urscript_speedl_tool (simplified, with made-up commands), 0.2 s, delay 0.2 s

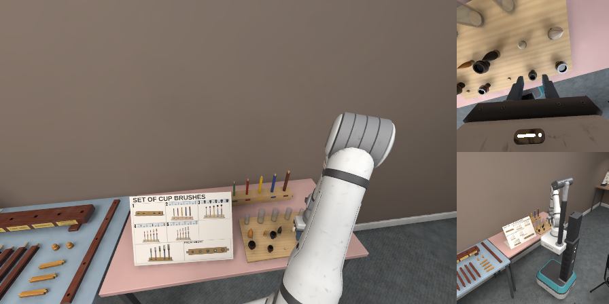R 329 740 422, -1 100 -1, 100 0 -9, 38. Base. Camera 819, 0 56 83, 100 0 0

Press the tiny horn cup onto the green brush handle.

speedl(in_tool([0.000, 0.000, 0.004, 0.00, 0.00, 0.00]), a=5)
rq_move(166)
set_base([0.000, 0.000, 0.00])
